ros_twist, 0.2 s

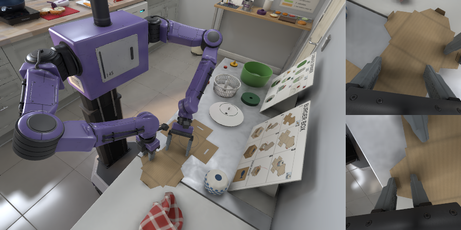R 379 -99 14, 1 0 -100, 100 -3 1, 30. L 463 2 20, 27 -62 -74, -92 -40 0, 84. Base. Camera 716 -426 747, -40 58 -71, 77 63 8

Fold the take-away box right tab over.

right_twist: {linear: {x: -0.003, y: 0.000, z: 0.022}, angular: {x: 0.00, y: 0.00, z: 0.00}}
right_gripper: {position: 0.029}
left_twist: {linear: {x: 0.000, y: 0.000, z: 0.000}, angular: {x: 0.00, y: 0.00, z: 0.00}}
left_gripper: {position: 0.085}
cmd_vel: {linear: {x: 0.000, y: 0.000}, angular: {z: 0.00}}
